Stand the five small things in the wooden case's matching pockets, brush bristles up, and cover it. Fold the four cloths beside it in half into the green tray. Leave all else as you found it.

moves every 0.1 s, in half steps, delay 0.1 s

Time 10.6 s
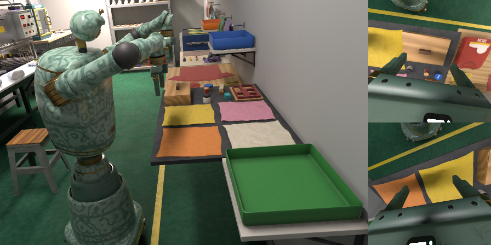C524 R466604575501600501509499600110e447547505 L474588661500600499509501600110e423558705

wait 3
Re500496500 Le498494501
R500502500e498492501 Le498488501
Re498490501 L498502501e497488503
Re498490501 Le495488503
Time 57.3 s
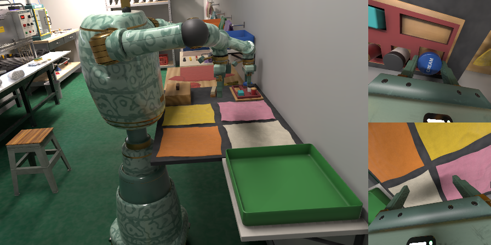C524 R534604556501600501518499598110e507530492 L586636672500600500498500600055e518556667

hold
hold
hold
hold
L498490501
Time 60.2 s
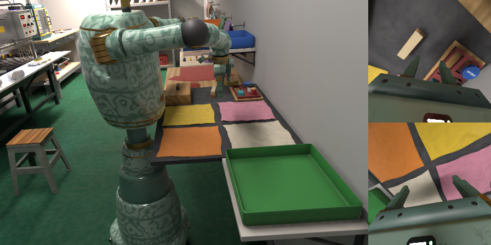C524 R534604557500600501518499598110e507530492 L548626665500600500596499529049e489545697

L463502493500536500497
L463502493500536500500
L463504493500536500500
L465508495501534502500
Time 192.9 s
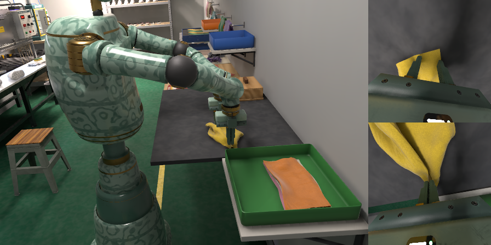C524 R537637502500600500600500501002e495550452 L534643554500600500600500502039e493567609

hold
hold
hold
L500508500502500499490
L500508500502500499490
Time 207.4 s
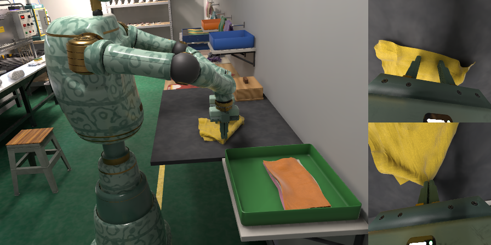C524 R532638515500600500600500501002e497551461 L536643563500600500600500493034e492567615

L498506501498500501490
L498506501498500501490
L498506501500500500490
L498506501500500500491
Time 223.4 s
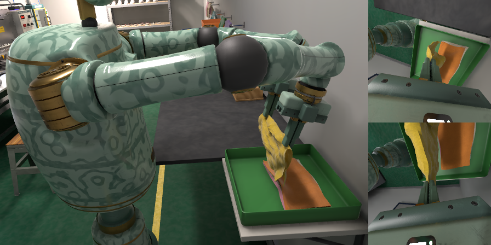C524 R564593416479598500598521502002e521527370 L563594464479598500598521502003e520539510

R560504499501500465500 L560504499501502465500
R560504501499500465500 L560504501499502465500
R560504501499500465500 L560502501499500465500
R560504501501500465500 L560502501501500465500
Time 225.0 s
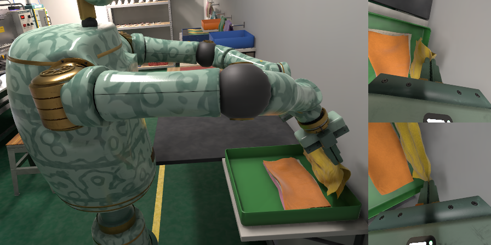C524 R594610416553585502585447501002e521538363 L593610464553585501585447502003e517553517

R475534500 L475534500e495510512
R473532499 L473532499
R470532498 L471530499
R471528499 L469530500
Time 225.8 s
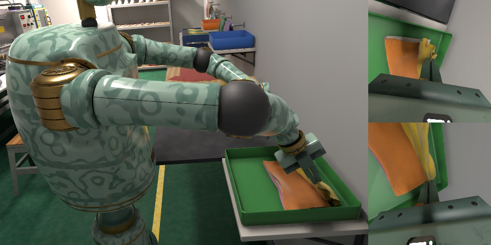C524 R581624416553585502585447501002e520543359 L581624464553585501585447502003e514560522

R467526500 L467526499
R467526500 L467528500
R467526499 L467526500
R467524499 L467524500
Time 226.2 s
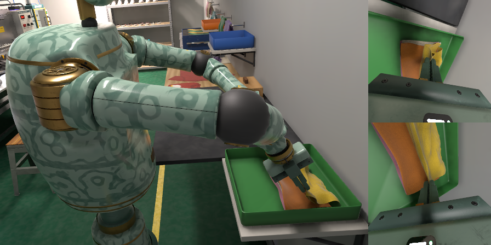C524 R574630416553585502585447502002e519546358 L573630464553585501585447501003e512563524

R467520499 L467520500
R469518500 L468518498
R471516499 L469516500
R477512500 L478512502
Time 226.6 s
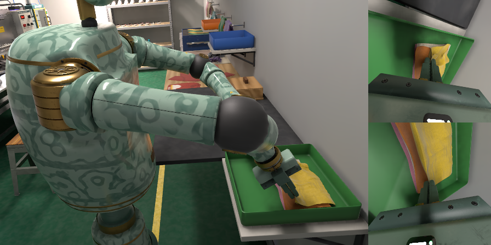C524 R567634415553585502585447501002e519549357 L566634464553585501585447501003e510566526

R485508500 L485508500
R492504500
hold
L498498501
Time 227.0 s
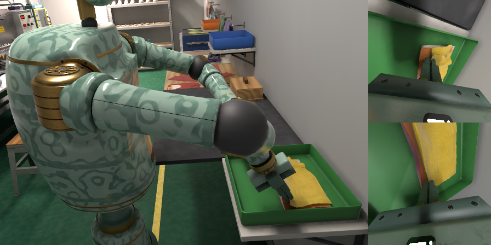C524 R565635415553585501585447501002e519549356 L565635464553585501585447502003e510567526

hold
hold
R496498499 L494500502
R494498500 L488500503
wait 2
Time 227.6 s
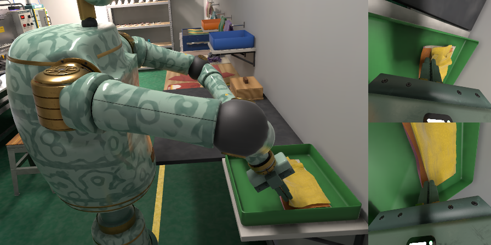C524 R565635415553585502585447501002e519549356 L563635464553585501585447501003e509567527

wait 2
L498498501
R498498501499500498516 L498498501500500500515
R500496500 L498496501
R500496500 L500496500
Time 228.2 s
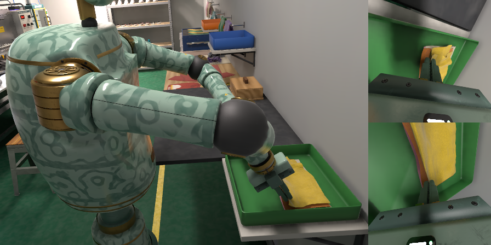C524 R564635415553585501585447502017e519549356 L563635464553585501585447501018e509567527

hold
hold
hold
L498498501
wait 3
R496494499499500502500 L498496499
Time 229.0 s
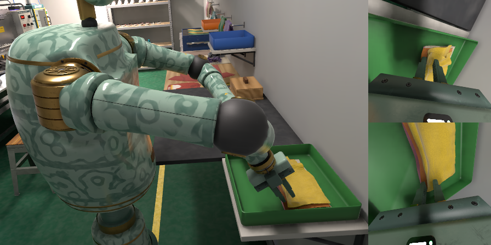C524 R565635415553585501585447502018e519549356 L563635464553585501585447501018e509567527

R492490500 L494490500501500502500
R490482501501500504500 L490482501499500504500
R487476499500500508505 L488478501500500508505
R487474499499500513500 L492474500501500512500
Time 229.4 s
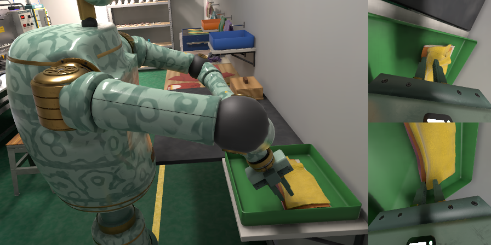C524 R563632415551586501586449502018e519546355 L562632464551586501586449502018e510565528

R496474499499502519509 L498472501501500518513e513468494
R504474499499502527500 L504472501499500527500
R508472500500500533509 L508472500500500533509
R508470500501500535500 L510470499501500535500
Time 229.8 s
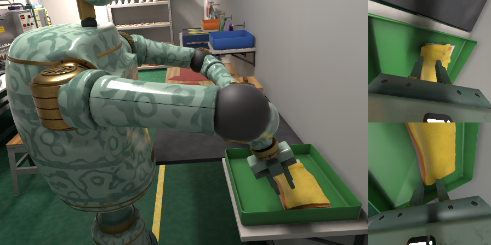C524 R563626415536593500593464501039e519541356 L562626465536593501593464502040e513558526

R510468499499500535508 L512468499499500535507
R508470500499500535500 L510470499499500533500
R507472502500500531500 L506474500500500531503
R505478503500500523500 L504478501500500525500
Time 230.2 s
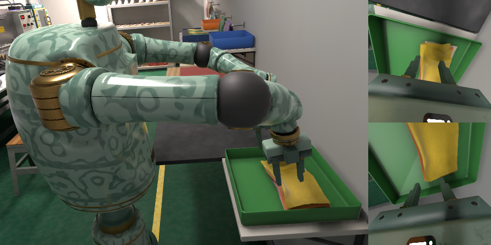C524 R565620415510600500600490501047e520538361 L564620464510599500599490501050e516553520

R504486501500500515500 L502486499500500515500
L499492498500500506500
R498498501501500502503 L500496500
hold
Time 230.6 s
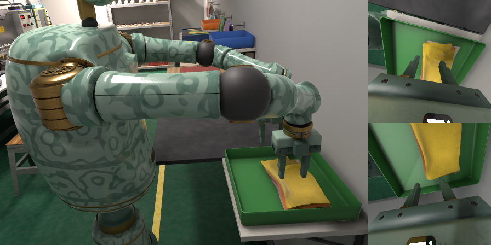C524 R566617415500600500600500501047e521538364 L565617464500600500600500501050e517552517

hold
hold
hold
R489494499500500500504 L488496501500500500505
R474490497500500500516 L476490502500500500517
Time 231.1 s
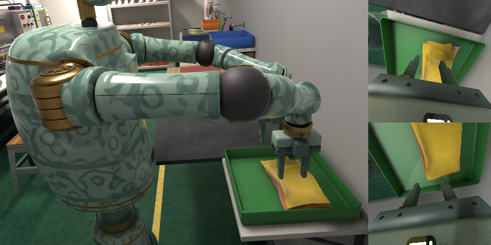C524 R565617415500600500600500501054e521537363 L564617464500600500600500501055e517552518

R457482495 L458482507
R443478495500500500513 L441476512500500500513
R432474495 L431474512
R430472494500500500514 L429474513501500502514
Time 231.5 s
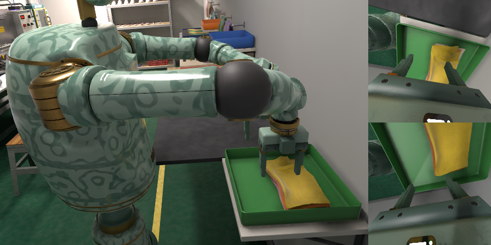C524 R553612414500600500600500501079e519533355 L552612466501600500600499501080e515548527

R430472494 L429472513
R430474494501500502512 L429472513501500502512
R431474496 L431474512
R437474496499500502504 L437476511501500502504
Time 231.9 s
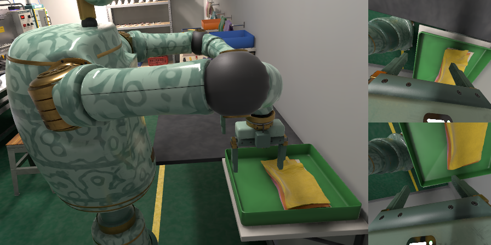C524 R538606413500600501600499501105e515528348 L537606468500600500600500501106e511543535

R451480496 L453482508
R468488498 L470488506
R485496498500500500500 L485494504
hold
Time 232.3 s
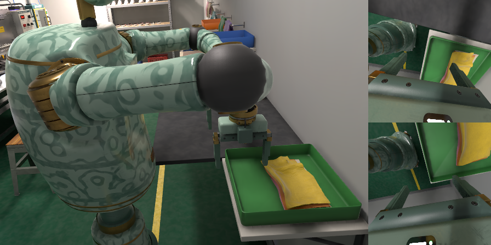C524 R531604412500600500600500502109e514526345 L530604470500600500600500501110e510540538

hold
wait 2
R500498500
L506502498500500500496
L515506496
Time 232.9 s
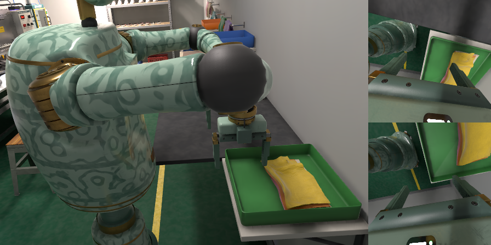C524 R531604412500600500600500502109e514526345 L530604470500600500600500501110e510541538

L533512493500500500488
L553520490
L565526489499500498487
L572528489
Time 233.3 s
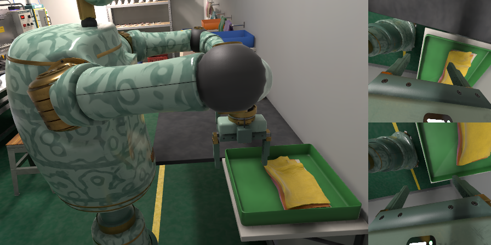C524 R531604412500600500600500502109e514526345 L539607468499600500600501501082e512544533

L574528489499500498487
L576528488
L576528488499500498487
L575528486
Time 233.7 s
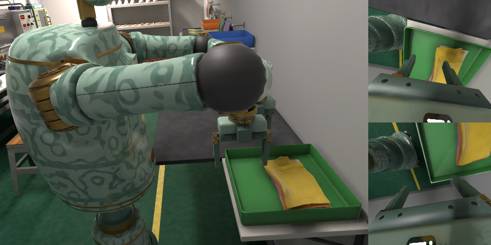C524 R531604412500600500600500502109e514526345 L556614466499600500600501501056e516550523

L575528486501500498487
L576528488
L567530488499500498493
L553532490
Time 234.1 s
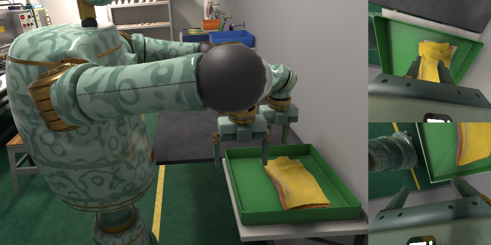C524 R531604412500600500600500502109e514526345 L572621464499600500600501501035e518555507

L536532495
L518534497
L506530498
L500522500
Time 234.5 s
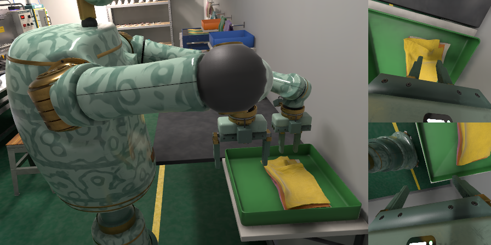C524 R531604412500600500600500502109e514526345 L579628463499600500600501501035e518559497

L500510500
L500504500
hold
hold
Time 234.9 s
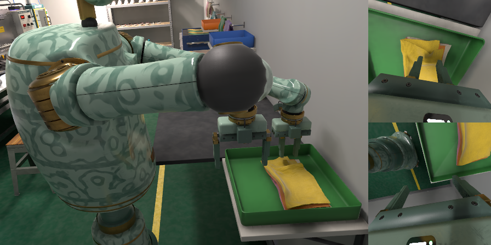C524 R531604412500600500600500502109e514526345 L579631463500600500600500501035e518560497

hold
L499504502
L499510502500500500497
L499518502
L501524502
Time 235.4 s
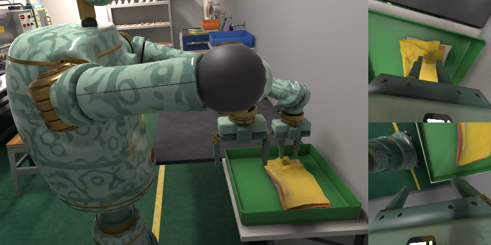C524 R531604412500600500600500502109e514526345 L579633463499600500600501501032e517561496

L501526502
L499524502
L499520502
L499512502
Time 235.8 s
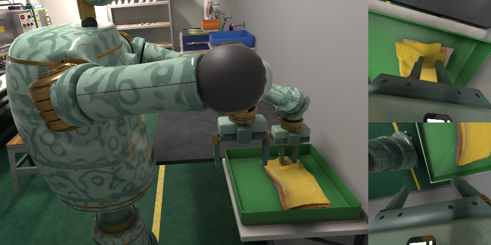C524 R531604412500600500600500502109e514526345 L579638464499600500600501501032e516564493

L498506501
hold
hold
hold
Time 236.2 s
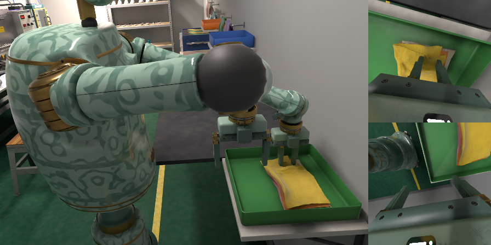C524 R531604412500600500600500502109e514526345 L579640464500600500600500501032e516564493

hold
L500498500499500498493
hold
L499498502500498500493
L498500501
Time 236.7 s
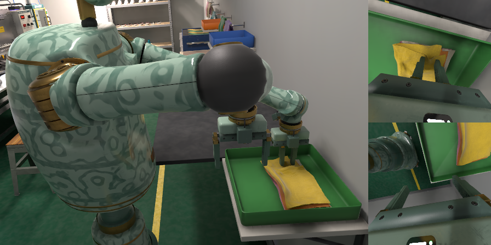C524 R531604412500600500600500502109e514526345 L579640464500600500600500501019e516564494

L500500500500500500493
hold
L500498500500500500496
hold
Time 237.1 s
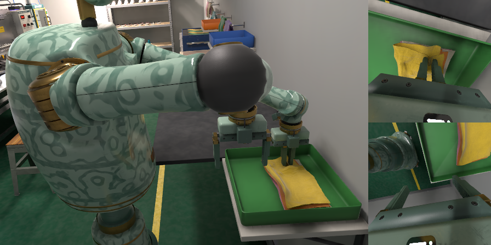C524 R531604412500600500600500502109e514526345 L579640464500600500600500502006e516564493

L498500501500500500497
hold
hold
hold
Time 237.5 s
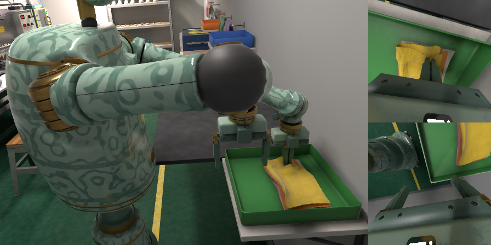C524 R531604412500600500600500502109e514526345 L579640464500600500600500502002e516564493

hold
L500498500500500500504
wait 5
L498496501
L499492502
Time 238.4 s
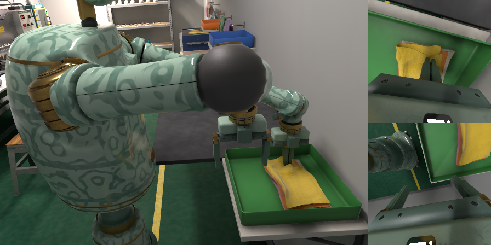C524 R531604412500600500600500502109e514526345 L579639464500600500600500502002e516564493

L500490508
L501490510
L501492512
L502496514
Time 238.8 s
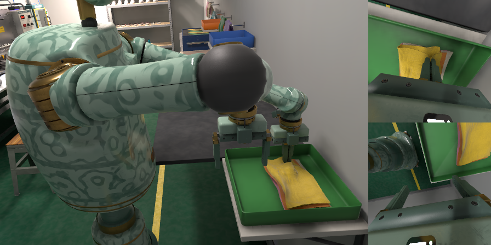C524 R531604412500600500600500502109e514526345 L579638466500600500600500502002e516563496

L502500516
L502504514
L500504508
L499504504
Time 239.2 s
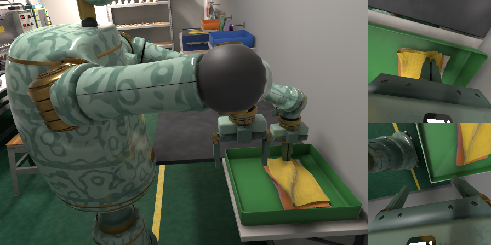C524 R531604412500600500600500502109e514526345 L579638469500600500600500502002e516564498

hold
hold
hold
L498500499500500500516
L496500499
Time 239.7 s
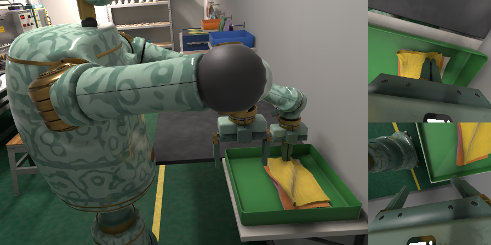C524 R531604412500600500600500502109e514526345 L579639469500600500600500502007e516564498

hold
hold
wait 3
L500492500
L500484500500500500503
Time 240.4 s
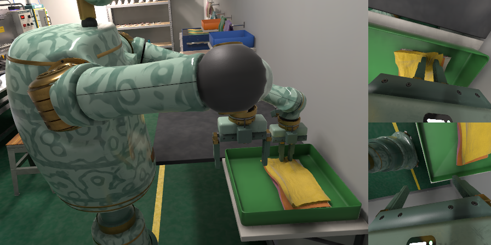C524 R531604412500600500600500502109e514526345 L579639469500600500600500502018e516564499

L500472500
L500462500500500500506e507476519
Re501494502 L494458502e507472527
L486458502500500500513
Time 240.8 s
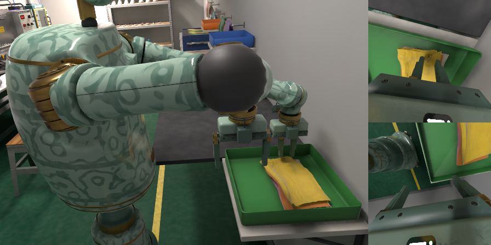C524 R531604412500600500600500502109e514525346 L579632469500600500600500502027e518559503

L467458500
L449458501500500500516
L433458503
L422458504501500502517
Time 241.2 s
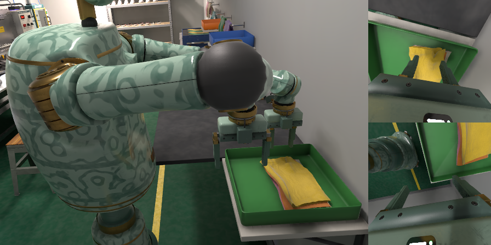C524 R531604412500600500600500502109e514525346 L571623469501600500600499502056e517554517

L421460505
L420458503499500502516
L420458503
L422460504501500502515
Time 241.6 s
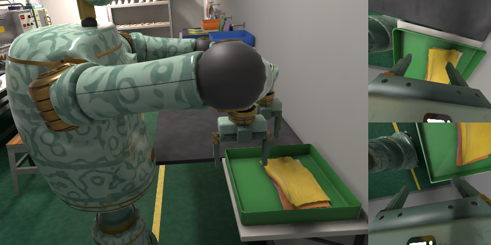C524 R531604412500600500600500502109e514525346 L553613469501600500600499502089e513548530

L424462504
L430464502501500504506
L446472500
L467482500
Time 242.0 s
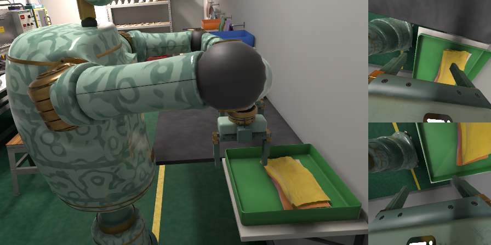C524 R531604412500600500600500502109e514525346 L538605470501600500600499502110e511542536

L484492500
hold
hold
hold
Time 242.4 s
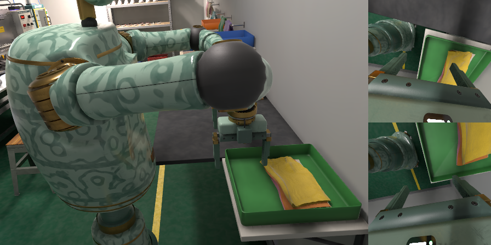C524 R531604412500600500600500502109e514525346 L535604470500600500600500502110e511541536

hold
hold
hold
hold
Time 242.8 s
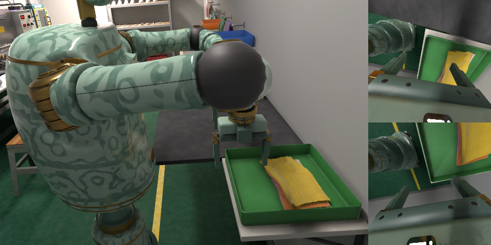C524 R531604412500600500600500502109e514525346 L535604470500600500600500502110e511541536

hold
hold
hold
hold
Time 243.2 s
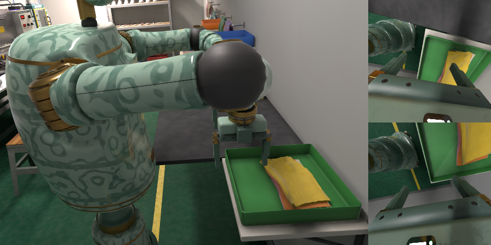C524 R531604412500600500600500502109e514525346 L535604470500600500600500502110e511541536

done
